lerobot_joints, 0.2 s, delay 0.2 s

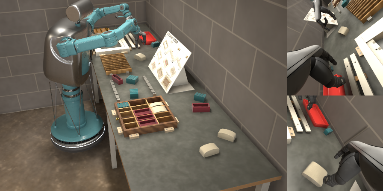R joints 117 -3 -91 72 86 -59 27, 556 155 118, 0 0 -100, 62 79 0, 42, tips 15 8 124, 15 85 125, 7 44 74. L joints 111 97 -80 113 107 -69 -36, 453 429 118, 15 13 -98, -66 76 0, 28, tips 15 -17 124, 15 -76 125, 6 -43 75. Torso joints 175. Base. Camera 880 -1997 978, -12 85 -52, 99 13 -2
{"right_j1.pos": 116.9, "right_j2.pos": -2.9, "right_j3.pos": -90.6, "right_j4.pos": 71.9, "right_j5.pos": 85.9, "right_j6.pos": -59.1, "right_j7.pos": 27.2, "right_grip.pos": 43, "right_thumb_x.pos": 15.1, "right_thumb_y.pos": 7.9, "right_thumb_z.pos": 124.3, "right_index_x.pos": 14.9, "right_index_y.pos": 85.3, "right_index_z.pos": 125.5, "right_middle_x.pos": 6.5, "right_middle_y.pos": 43.6, "right_middle_z.pos": 74.3, "left_j1.pos": 111.1, "left_j2.pos": 96.8, "left_j3.pos": -79.8, "left_j4.pos": 113.2, "left_j5.pos": 107.3, "left_j6.pos": -68.8, "left_j7.pos": -36.3, "left_grip.pos": 29, "left_thumb_x.pos": 15.4, "left_thumb_y.pos": -16.8, "left_thumb_z.pos": 124.3, "left_index_x.pos": 15.3, "left_index_y.pos": -76.1, "left_index_z.pos": 125.4, "left_middle_x.pos": 6.2, "left_middle_y.pos": -43.3, "left_middle_z.pos": 74.7, "t1.pos": 175.1, "forward.pos": 0.0, "left.pos": 0.0, "turn_left.pos": 0.0}

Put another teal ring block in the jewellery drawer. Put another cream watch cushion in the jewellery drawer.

{"right_j1.pos": 115.2, "right_j2.pos": -2.0, "right_j3.pos": -91.9, "right_j4.pos": 74.4, "right_j5.pos": 83.5, "right_j6.pos": -57.6, "right_j7.pos": 29.3, "right_grip.pos": 43, "right_thumb_x.pos": 15.2, "right_thumb_y.pos": 8.3, "right_thumb_z.pos": 123.5, "right_index_x.pos": 14.9, "right_index_y.pos": 85.9, "right_index_z.pos": 125.5, "right_middle_x.pos": 6.5, "right_middle_y.pos": 43.7, "right_middle_z.pos": 73.7, "left_j1.pos": 106.6, "left_j2.pos": 79.6, "left_j3.pos": -80.5, "left_j4.pos": 91.9, "left_j5.pos": 108.8, "left_j6.pos": -68.4, "left_j7.pos": -40.6, "left_grip.pos": 29, "left_thumb_x.pos": 15.3, "left_thumb_y.pos": -17.0, "left_thumb_z.pos": 124.3, "left_index_x.pos": 15.4, "left_index_y.pos": -76.7, "left_index_z.pos": 125.2, "left_middle_x.pos": 6.2, "left_middle_y.pos": -43.3, "left_middle_z.pos": 74.8, "t1.pos": 175.0, "forward.pos": -0.1, "left.pos": 0.1, "turn_left.pos": 0.0}
